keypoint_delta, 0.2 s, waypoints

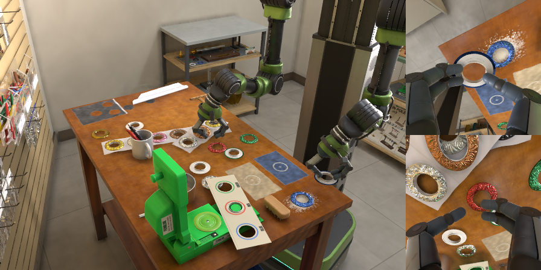R 41 779 1233, 7 100 1, 98 -7 20, 24, tips 0 -21 130, 12 20 130, -12 20 130. L 403 748 953, 1 100 -1, -100 1 -3, 31, tips 0 24 129, 12 -24 131, -12 -23 131. Base. Camera 827, 1 53 85, 100 -1 0

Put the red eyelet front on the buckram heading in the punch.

R500520498496499499505499501t500499500i500500500m500500500 L500500500515500501486500500t500496498i500504499m500502499 B500500500
